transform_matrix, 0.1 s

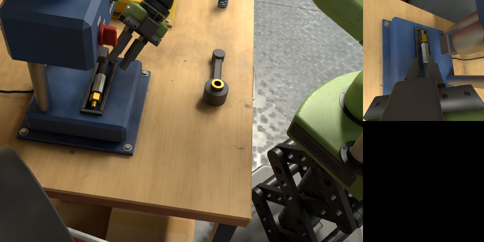R 414 482 1009, -14 76 -63, 51 60 62, 21. Camera -172 858 1689, 43 -45 -78, -62 -78 10
matrix: -0.850 0.509 -0.136 0.414 0.238 0.601 0.763 0.482 0.470 0.617 -0.632 1.009; gripper: 0.021

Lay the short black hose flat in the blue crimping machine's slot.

matrix: -0.850 0.509 -0.137 0.393 0.238 0.601 0.763 0.458 0.471 0.616 -0.632 1.024; gripper: 0.060
